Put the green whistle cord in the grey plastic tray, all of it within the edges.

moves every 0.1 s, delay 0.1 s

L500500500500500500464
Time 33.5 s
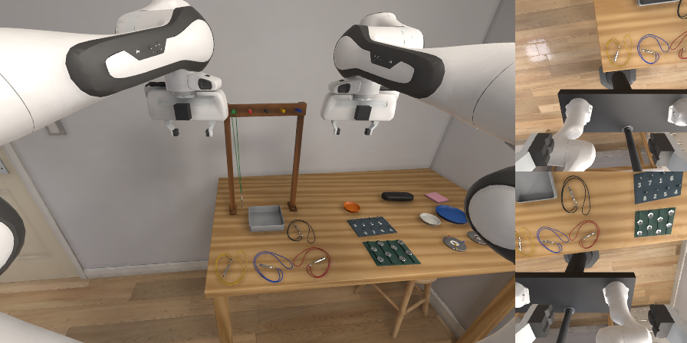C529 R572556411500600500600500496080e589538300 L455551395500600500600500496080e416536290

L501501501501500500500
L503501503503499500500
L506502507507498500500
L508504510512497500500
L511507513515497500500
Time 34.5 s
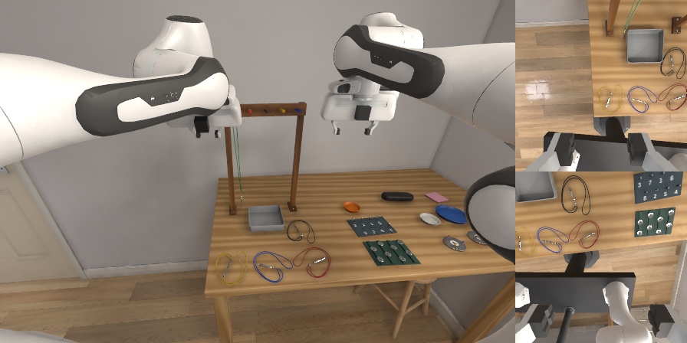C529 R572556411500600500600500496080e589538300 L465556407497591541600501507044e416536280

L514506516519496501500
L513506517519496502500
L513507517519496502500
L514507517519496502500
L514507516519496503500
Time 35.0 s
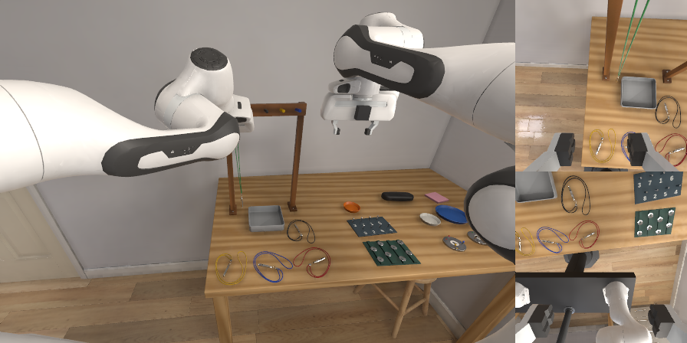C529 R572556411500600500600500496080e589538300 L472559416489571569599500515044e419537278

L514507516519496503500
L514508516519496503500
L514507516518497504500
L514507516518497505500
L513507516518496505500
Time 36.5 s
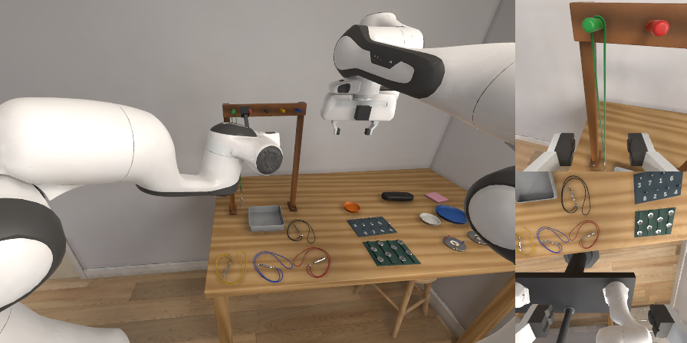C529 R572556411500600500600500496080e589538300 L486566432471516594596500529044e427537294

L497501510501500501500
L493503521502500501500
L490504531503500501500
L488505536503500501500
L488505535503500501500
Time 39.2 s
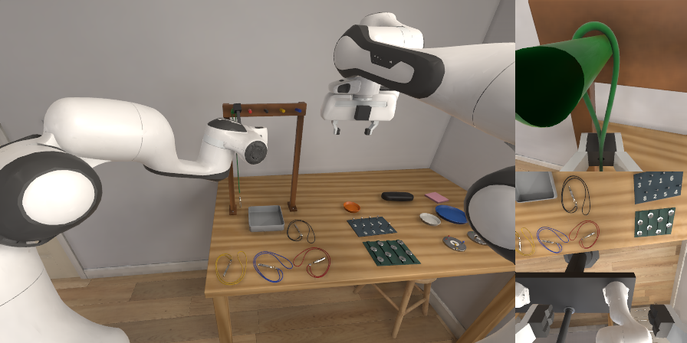C529 R572556411500600500600500496080e589538300 L478567457470509595595500530002e421542317

L501493486
L501492484
L502493483
L502492482
L502492482
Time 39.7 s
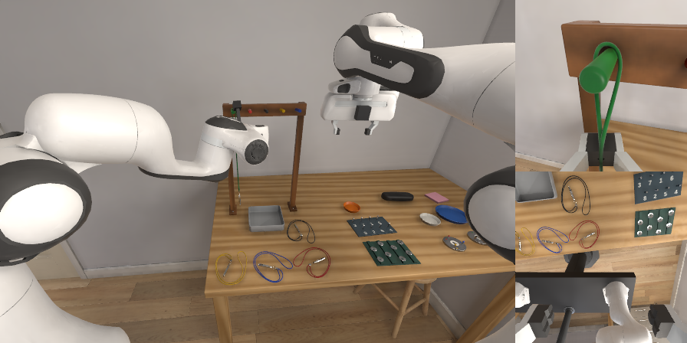C529 R572556411500600500600500496080e589538300 L478563448470509595596500530002e423539307

L501492482
L502494482
L502494482
L502495482
L502497482
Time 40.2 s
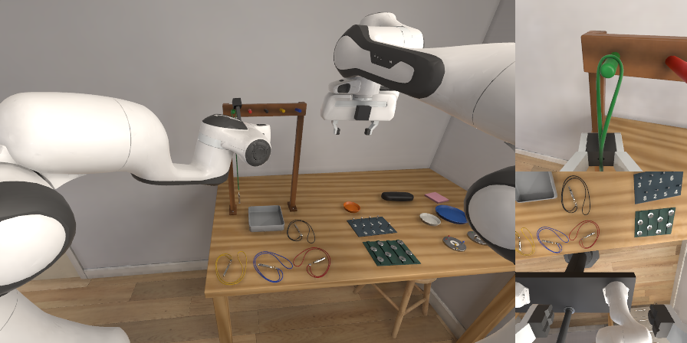C529 R572556411500600500600500496080e589538300 L479559438470509595595500530002e426537295

L503498483
L506500487
L510502493
L514506500501500500500
L517508506
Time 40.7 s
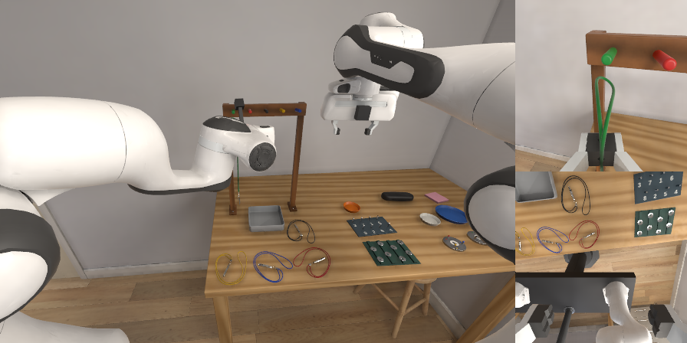C529 R572556411500600500600500496080e589538300 L483559432470509595595500530002e427537292

L520509508501500501500
L521509509501499501500
L521509509
L520510509501500500500
L521510509502500500500
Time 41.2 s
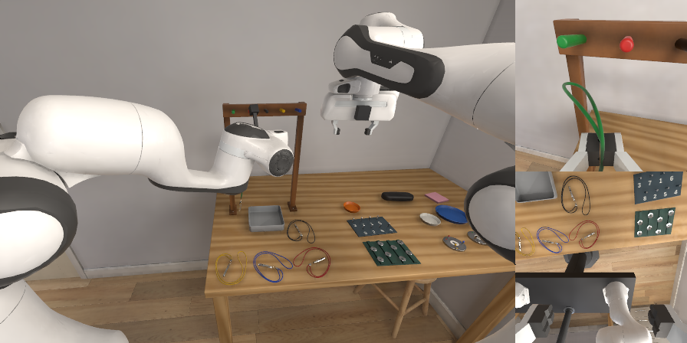C529 R572556411500600500600500496080e589538300 L494564436469508595595500531002e426539308

L521510509
L519510509e499511530
L517508508501500501500
L513506506
L510505504
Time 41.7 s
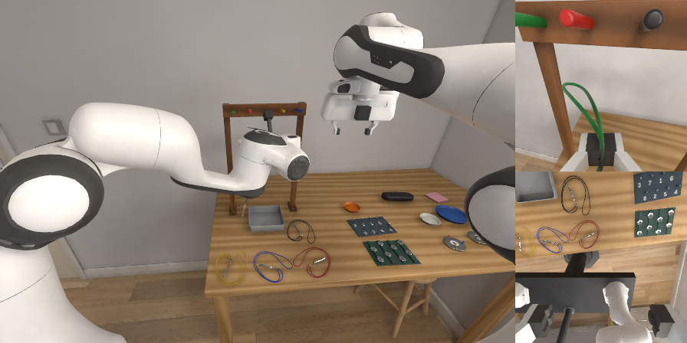C529 R572556411500600500600500496080e589538300 L504569441468506595595500532002e426545323

L505502502501501500500
L501501501
hold
hold
hold
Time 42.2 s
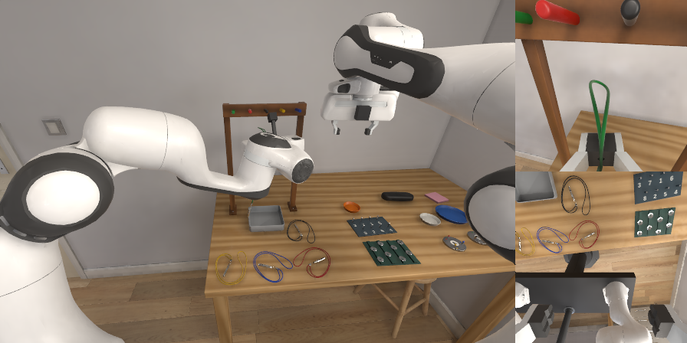C529 R572556411500600500600500496080e589538300 L506570442469505595595500531002e426545324

L500502502
L502504503
L503507506499500499500
L505508508498500499500
L505510509
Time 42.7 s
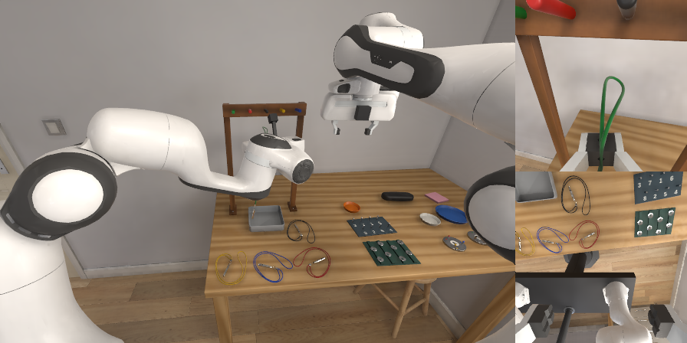C529 R572556411500600500600500496080e589538300 L507572444469506595595500531002e427547328

L505511509498500500500
L505510509498500499500
L505510509498500499500
L506510510
L508510510498500500500
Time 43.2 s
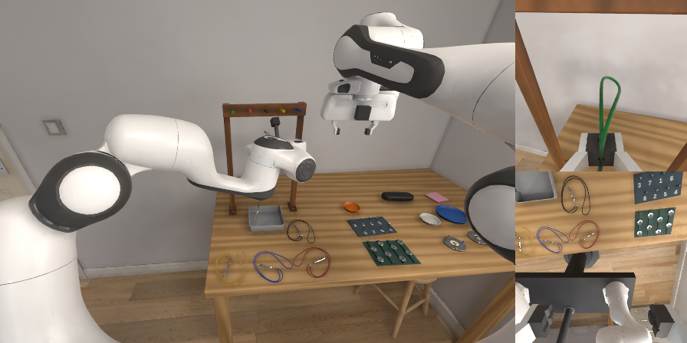C529 R572556411500600500600500496080e589538300 L510578449469511594595500532002e429552334

L512510511498500499500
L516510513498501499500
L520510514498501499500
L523509515498500499500
L523509513498500499500
